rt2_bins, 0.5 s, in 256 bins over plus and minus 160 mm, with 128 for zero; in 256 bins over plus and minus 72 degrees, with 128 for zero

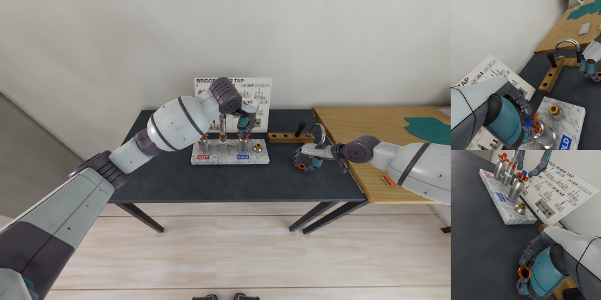R 622 -376 801, 3 2 -100, 77 63 3, 26, tips 21 32 153, 34 76 154, 9 79 155. L 716 -87 946, 2 -1 -100, -81 59 -2, 24, tips 21 -36 153, 34 -81 155, 9 -80 155. Base. Head 0 50. Camera 204 0 1413, 64 0 -77, 0 -100 0

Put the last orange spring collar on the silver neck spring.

0 128 128 128 128 128 128 232 128 128 128 128 127 128 128 127 128 126 130 151 128 128 128 203 128 128 128 128 128 128 128 128 128 128 128 128 128 128
